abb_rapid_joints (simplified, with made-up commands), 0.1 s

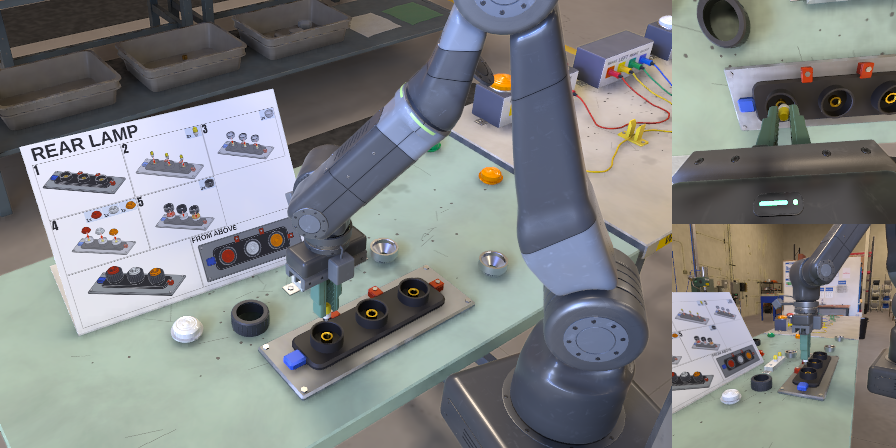R joints -55 29 112 0 39 40, 316 251 947, 0 -1 -100, 26 -97 1, 13. Torso joints 504. Base. Camera -429 561 1700, 74 -32 -60, -38 -92 2
MoveAbsJ [-55.0,29.5,112.1,-0.5,38.7,40.5], v10, fine, tool0;
g_MoveTo 13.3;
Set_torso [504.2];
Set_base [0.0,0.0,0.0];

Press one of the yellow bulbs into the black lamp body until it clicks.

MoveAbsJ [-56.4,29.8,113.4,0.1,36.9,41.5], v150, fine, tool0;
g_MoveTo 8.4;
